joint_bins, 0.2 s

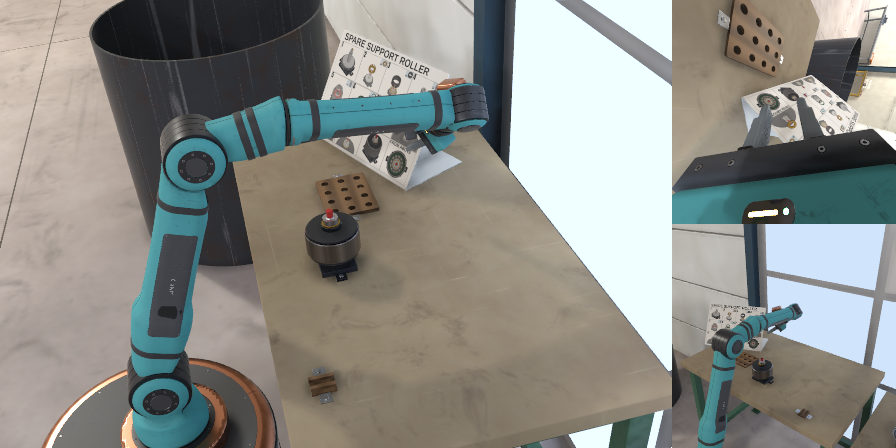R joints -2 15 83 47 106 -33, 720 185 189, -39 69 -61, -44 44 78, 36. Base. Camera 344 -1288 1063, 11 80 -59, 98 -20 -10

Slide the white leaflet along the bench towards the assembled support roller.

127 136 121 141 132 106 82 128 128 128
